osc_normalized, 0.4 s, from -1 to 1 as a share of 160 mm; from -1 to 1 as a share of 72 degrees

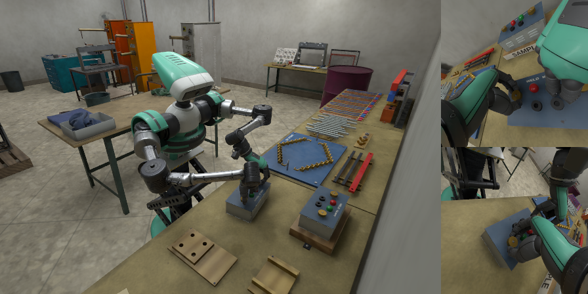R 536 -129 80, 0 0 -100, -57 82 0, 20, tips 15 30 124, 24 66 125, 6 64 125, -10 40 64, -21 39 58. L 515 1 82, 1 0 -100, -89 -46 -1, 20, tips 16 -30 124, 23 -65 125, 6 -65 125, -10 -40 62, -21 -40 56. Base. Camera 936 -762 721, -56 68 -48, 78 63 -1

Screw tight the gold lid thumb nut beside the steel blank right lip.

[0.001, -0.008, -0.003, 0.001, -0.006, -0.310, 0.91, 0.001, 0.008, 0.003, -0.002, -0.008, -0.001, 0.000, -0.009, -0.001, 0.001, 0.002, -0.023, -0.003, 0.005, -0.020, -0.011, -0.003, 0.000, 0.000, 0.007, -0.315, 0.90, -0.006, 0.019, 0.012, 0.006, -0.009, 0.002, 0.001, -0.012, 0.006, 0.001, 0.001, -0.011, -0.003, 0.006, -0.018, 0.000, 0.000, 0.000]
